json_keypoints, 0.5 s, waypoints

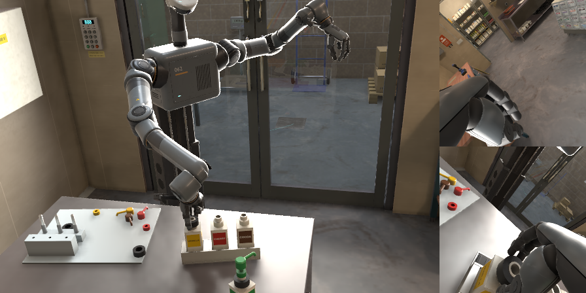R 582 -331 1031, -1 0 -100, -74 67 1, 50, tips 17 14 124, 27 80 125, 6 80 125, -13 41 66. L 426 537 1380, 0 0 -100, -90 -44 0, 5, tips 17 -36 124, 24 -57 125, 6 -57 125, -13 -40 67. Base. Camera 1709 -929 1906, -75 49 -43, 57 82 -7
{"right": {"points": [583.2, -331.0, 1151.4, 607.9, -354.7, 1031.2, 556.2, -308.0, 1031.6], "thumb": [17.2, 13.6, 123.6], "index": [26.5, 79.6, 124.7], "middle": [5.6, 79.8, 124.7], "ring": [-13.1, 40.5, 66.5]}, "left": {"points": [426.5, 537.0, 1499.6, 415.0, 531.8, 1379.6, 437.4, 542.7, 1379.6], "thumb": [17.1, -36.0, 123.6], "index": [24.4, -57.4, 124.9], "middle": [5.6, -57.3, 124.7], "ring": [-13.1, -40.3, 66.7]}, "base": [0.0, 0.0, 0.000]}

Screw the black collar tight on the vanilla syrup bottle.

{"right": {"points": [584.5, -327.9, 1151.2, 604.2, -348.8, 1031.1, 562.2, -308.2, 1031.3], "thumb": [17.2, 19.4, 123.6], "index": [26.4, 72.8, 124.8], "middle": [5.6, 73.0, 124.7], "ring": [-13.3, 40.4, 66.2]}, "left": {"points": [427.1, 537.7, 1499.1, 415.5, 532.6, 1379.2, 437.8, 543.5, 1379.1], "thumb": [17.2, -36.0, 123.6], "index": [24.4, -56.9, 124.8], "middle": [5.6, -57.7, 124.9], "ring": [-13.1, -40.6, 67.0]}}
